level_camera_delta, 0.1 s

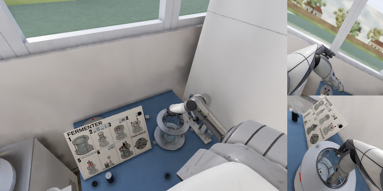R 171 687 490, -2 100 2, -93 -3 36, 58, tips 10 -4 134, 16 94 136, 6 47 80, -11 43 72. L -406 112 205, 51 45 74, 80 7 -60, 104, tips 9 10 133, 25 -112 135, 6 -113 135, -11 -113 131. Base. Head -38 44. Camera 1624, 0 70 72, 100 0 0

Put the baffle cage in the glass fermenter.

R500501500500500500492t502510499i500500499m500500500r500500500 L500500501
